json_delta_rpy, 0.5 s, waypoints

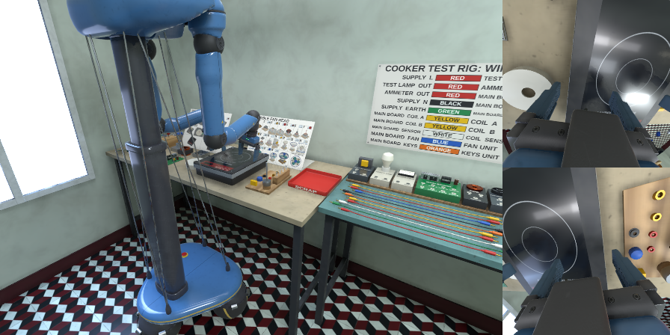R 390 -144 119, 0 18 -98, 1 -98 -18, 94. L 387 86 118, 0 -17 -99, 0 -99 17, 94. Base. Camera -690 -987 612, 74 56 -38, 60 -80 -2

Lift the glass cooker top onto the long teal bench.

{"right": {"position": {"x": -1.9, "y": 2.9, "z": -17.0}}, "left": {"position": {"x": 0.4, "y": -3.0, "z": -17.5}}, "base": {"forward": 0.5, "left": -0.3, "turn_left": 0.0}}
